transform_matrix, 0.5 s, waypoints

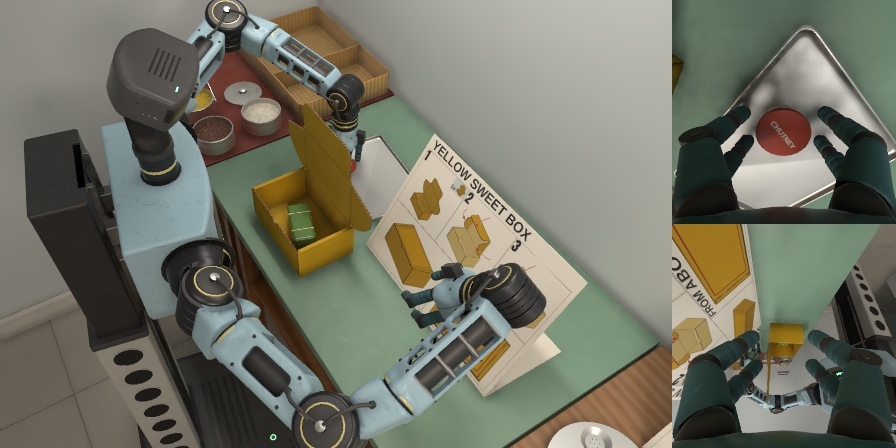R 422 -312 213, -18 62 -76, -96 -28 0, 50, tips 19 -33 131, 19 33 131, -19 33 131, -19 -33 131. L 473 216 21, 0 -1 -100, 66 75 0, 69, tips 19 43 131, 19 -43 131, -19 -43 132, -19 43 131. Base. Camera 79 -800 1065, 22 61 -76, 94 -34 0
right matrix: 0.211 -0.961 -0.180 0.422 -0.734 -0.277 0.620 -0.312 -0.645 0.001 -0.764 0.213; gripper: 0.050; thumb: 0.019 -0.033 0.131; index: 0.019 0.033 0.131; middle: -0.019 0.033 0.131; ring: -0.019 -0.033 0.131
left matrix: -0.754 0.656 0.003 0.473 0.656 0.754 -0.005 0.216 -0.005 -0.002 -1.000 0.021; gripper: 0.069; thumb: 0.019 0.043 0.131; index: 0.019 -0.043 0.131; middle: -0.019 -0.043 0.132; ring: -0.019 0.043 0.131
base: 0.000 0.000 0.000

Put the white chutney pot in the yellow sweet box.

right matrix: 0.211 -0.961 -0.180 0.422 -0.734 -0.277 0.620 -0.311 -0.646 0.001 -0.764 0.213; thumb: 0.019 -0.033 0.130
left matrix: -0.754 0.656 0.003 0.473 0.656 0.754 -0.005 0.216 -0.006 -0.002 -1.000 0.021; gripper: 0.035; thumb: 0.019 0.024 0.131; index: 0.019 -0.024 0.131; middle: -0.019 -0.026 0.132; ring: -0.019 0.025 0.132
